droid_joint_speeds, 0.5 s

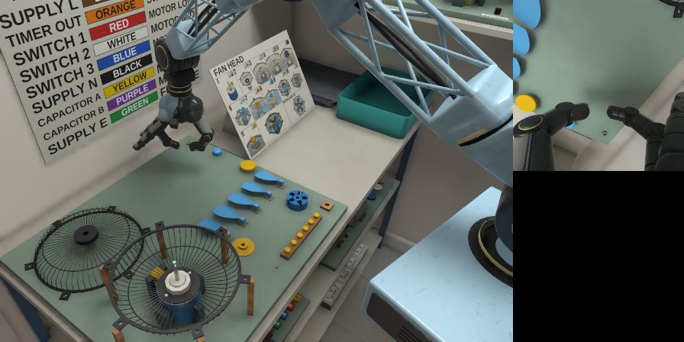R joints -19 53 -11 79 14 48 -43, 846 169 103, 2 2 -100, 69 72 3, 26, tips 0 -26 158, 30 125 157, 0 23 160, -30 125 157. Torso joints 596. Base. Camera -1 584 763, 61 -49 -63, -61 -79 2

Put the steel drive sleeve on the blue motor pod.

[0.29, 0.28, 0.23, -0.52, -0.20, 0.25, -0.98, 0.83, 0.000, 0.000, 0.000, 0.000, 0.000, 0.000, 0.000, 0.000, 0.000, 0.000, 0.000, 0.000, 0.000, 0.000, 0.000, 0.000]
